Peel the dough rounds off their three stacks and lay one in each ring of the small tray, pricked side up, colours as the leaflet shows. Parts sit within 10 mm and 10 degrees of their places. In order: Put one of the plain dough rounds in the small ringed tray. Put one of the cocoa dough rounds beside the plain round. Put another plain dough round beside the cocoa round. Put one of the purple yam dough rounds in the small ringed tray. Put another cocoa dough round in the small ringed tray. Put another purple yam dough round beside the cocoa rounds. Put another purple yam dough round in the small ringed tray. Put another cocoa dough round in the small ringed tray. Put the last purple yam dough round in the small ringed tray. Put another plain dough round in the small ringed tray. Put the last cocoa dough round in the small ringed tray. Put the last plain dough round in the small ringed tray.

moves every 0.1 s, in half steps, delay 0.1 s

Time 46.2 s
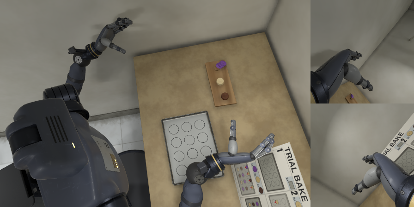C566 R551688301544483588588489454096t515488623i521606624m504606625r487607622l472604602e487745209 L447683398595488472480542411096t515512623i521394624m504394625r487393622l472396602e360747335

hold
R500494500 L500494500
R500480500e502482500 L500480500e500482502
R500464500e500464500 L500464500e500464500
R500454500e500456500 L500454500e500456500
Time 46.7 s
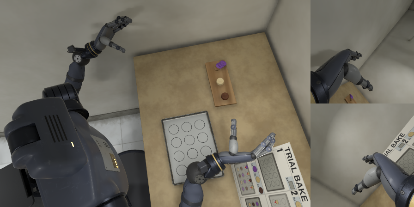C566 R551683301544483588588489454096t515488623i521606624m504606625r487607622l472604602e488741209 L447679398595488472480542411096t515512623i521394624m504394625r487393622l472396602e360743336

R500456498e500458500 L500456500e498456502
R500462498e496460498 L500462500e502460496
R500476500e494470498 L500476500e505472492
hold
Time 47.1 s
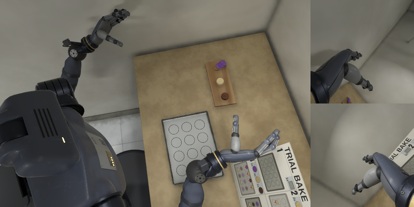C566 R551675301544483588588489454096t515488623i521606624m504606625r487607622l472604602e487733209 L447671398595488472480542411096t515512623i521394624m504394625r487393622l472396602e360734336

hold
L500500500
hold
hold
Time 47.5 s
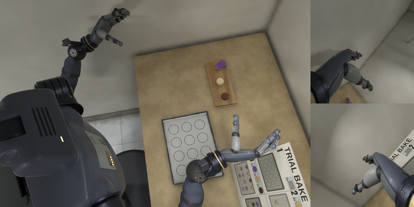C566 R552675301544483588588489454096t515488623i521606624m504606625r487607622l472604602e487733209 L447671398595488472480542411096t515512623i521394624m504394625r487393622l472396602e360734335

B500500496
B500500483
B500500465
R500502496 L504500498 B500500450
B500500443
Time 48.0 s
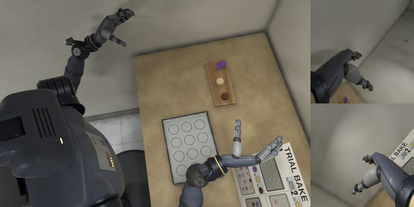C566 R553675291550483585585489448096t515488623i521606624m504606625r487607622l472604602e481733202 L455671395593488466473542413096t515512623i521394624m504394625r487393622l472396602e367734340

R500500496 B500500445
B500500455
B500500472
R500498504 L498500502
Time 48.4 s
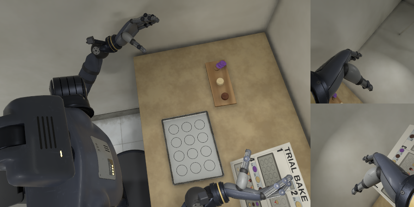C566 R555675268562483576576489436096t515488623i521606624m504606625r487607622l472604602e471733192 L474671386587488452461542418096t515512623i521394624m504394625r487393622l472396602e377734345

R500498506 L496500502
hold
hold
hold
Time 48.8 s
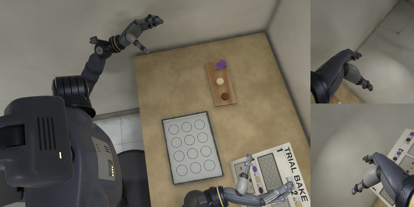C566 R555675268563483576576489435096t515488623i521606624m504606625r487607622l472604602e471733193 L475671386587488452460542418096t515512623i521394624m504394625r487393622l472396602e376734345

hold
hold
hold
Li499500500m500504500
Li498500500m500524497r500516501l500505502
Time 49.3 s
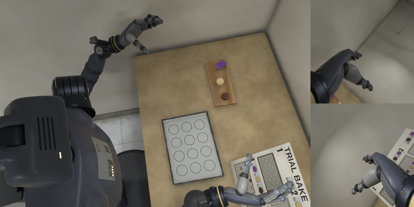C566 R555675268562483576576489435096t515488623i521606624m504606625r487607622l472604602e471733193 L474671386587488452460542418096t515512623i521394624m504395625r487393622l472396602e376734345

Li496500500m501550480r500543492l502529507
Li495500500m502553456r502561465l506557491
Lm502532458r503546448l507557463
Lm501511476l504530455
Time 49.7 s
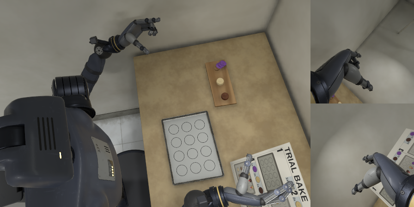C566 R555675268562483576576489435096t515488623i521606624m504606625r487607622l472604602e471733193 L474671386587488452460542418072t515512623i516396624m506454585r489458587l478455592e376734345

Lr501503482l500506469
Lm500501495l500500491
Lt500498501i500502501r500499496l501499496
R503500490 L506504498t500490501i500511501
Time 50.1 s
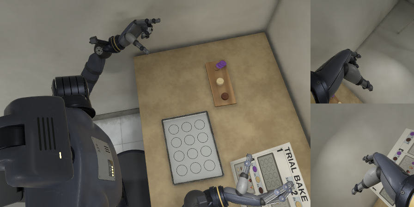C566 R555675268563483576576489435096t515488623i521606624m504606625r487607622l472604602e471733193 L474671386587488452460542418070t515512623i515397625m506457575r490461568l479462562e376734345

R506500478 L516512499t500488501i500512501l500499498
R511500459 L530526498502500506500t500487501i500511496
R517498439e490476443 L540540495505500514500i500510488
R517500435e487472437 L551554494506500523500i501512483
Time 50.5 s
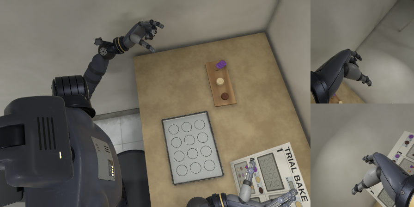C566 R557675262563483576576489435096t515488623i521606624m504606625r487607622l472604602e470732189 L479675386587491451459541419048t515497627i515412623m506457574r490460566l479461560e378735345

R516500441e486474447 L556564496508500531500t500499497i500504492
R513500457 L556568496510500533500t500495493i500503494
R508498473 L556570496511500535500t500490485
R505500486 L556570498511500535500t501489490i500501500e525498538
